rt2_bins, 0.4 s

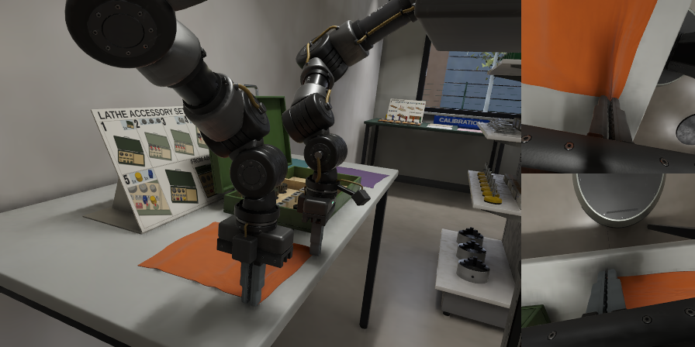R 297 -95 14, 0 0 -100, -13 99 0, 2. L 321 145 14, 0 0 -100, -100 -2 0, 5. Base. Camera 67 647 348, 44 -87 -23, -88 -46 7

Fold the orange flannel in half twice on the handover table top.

0 128 128 128 128 127 128 207 128 128 128 128 128 128 200 128 128 128
